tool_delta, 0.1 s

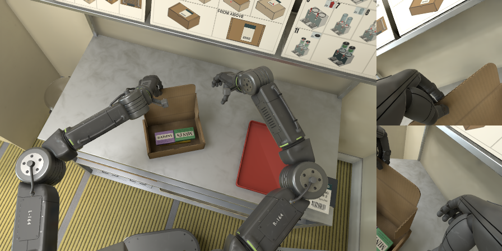R 125 818 469, -22 96 -16, -32 9 94, 62, tips 13 2 104, 18 77 106, 3 77 106, -11 77 102, -23 77 91. L -80 830 482, 28 94 19, 4 19 -98, 0, tips 14 -33 104, 18 -44 105, 2 -41 104, -10 -39 103, -23 -40 92. Base. Camera 1829, 2 92 39, 100 -2 0

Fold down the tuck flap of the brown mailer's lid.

R500500500500500500499t500499500i500500500m500500500r500500500l500501500 L503513500505499502500t503472485i498518491m502508496r501505497l500500500 B500500500
